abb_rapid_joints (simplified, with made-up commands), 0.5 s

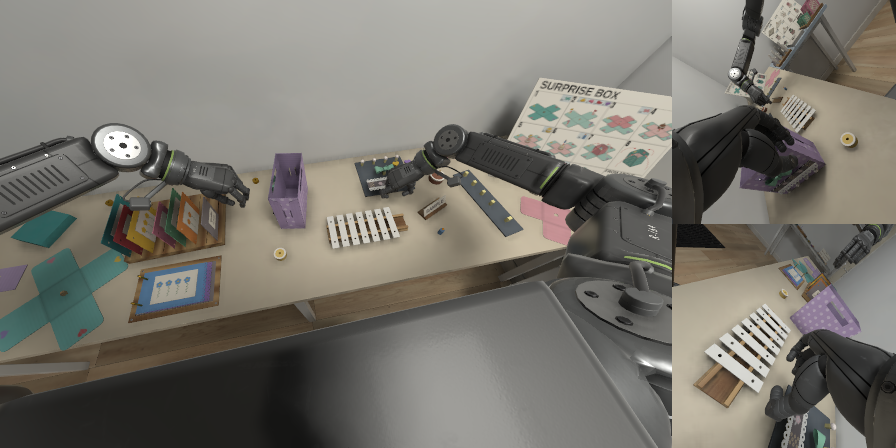R joints 53 63 -69 93 109 -61 -74, 470 -262 894, 5 1 -100, 1 100 1, 24, tips 14 14 91, 13 66 92, 5 36 62, -8 34 56, -17 33 50. L joints 85 60 -94 107 121 -53 -68, 456 147 1004, 10 -14 -99, 17 98 -12, 12, tips 13 -27 105, 20 -52 106, 5 -52 106, -8 -34 55, -18 -33 50. Torso joints 768. Base. Head -12 60. Camera 119 -14 1421, 49 -10 -87, -20 -98 0
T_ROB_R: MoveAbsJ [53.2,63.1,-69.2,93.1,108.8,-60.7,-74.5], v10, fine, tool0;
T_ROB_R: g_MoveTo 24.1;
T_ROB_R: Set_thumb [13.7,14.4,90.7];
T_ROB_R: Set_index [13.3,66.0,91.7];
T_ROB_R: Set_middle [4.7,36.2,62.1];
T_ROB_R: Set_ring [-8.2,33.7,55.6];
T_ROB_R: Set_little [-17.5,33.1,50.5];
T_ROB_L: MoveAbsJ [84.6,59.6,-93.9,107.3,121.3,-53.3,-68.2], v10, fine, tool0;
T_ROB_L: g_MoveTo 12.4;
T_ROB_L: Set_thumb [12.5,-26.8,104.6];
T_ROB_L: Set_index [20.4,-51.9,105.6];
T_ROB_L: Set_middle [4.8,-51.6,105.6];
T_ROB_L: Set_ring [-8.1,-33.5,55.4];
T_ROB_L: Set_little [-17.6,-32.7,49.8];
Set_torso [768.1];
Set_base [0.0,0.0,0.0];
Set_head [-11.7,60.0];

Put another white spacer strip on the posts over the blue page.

T_ROB_R: MoveAbsJ [50.9,57.3,-72.2,83.5,109.5,-60.0,-79.4], v150, fine, tool0;
T_ROB_R: g_MoveTo 16.2;
T_ROB_R: Set_thumb [13.8,18.5,89.6];
T_ROB_R: Set_index [14.6,57.6,91.6];
T_ROB_R: Set_middle [4.7,36.2,62.0];
T_ROB_R: Set_ring [-8.2,33.8,55.6];
T_ROB_R: Set_little [-17.3,33.1,50.5];
T_ROB_L: MoveAbsJ [84.6,59.7,-93.9,107.4,121.3,-53.3,-68.2], v10, fine, tool0;
T_ROB_L: g_MoveTo 12.3;
T_ROB_L: Set_thumb [12.6,-26.4,103.7];
T_ROB_L: Set_index [20.3,-52.3,104.9];
T_ROB_L: Set_middle [4.8,-51.8,105.7];
T_ROB_L: Set_ring [-8.1,-33.5,55.8];
T_ROB_L: Set_little [-17.4,-32.7,50.0];
Set_base [0.0,0.1,0.0];
Set_head [-11.8,60.0];
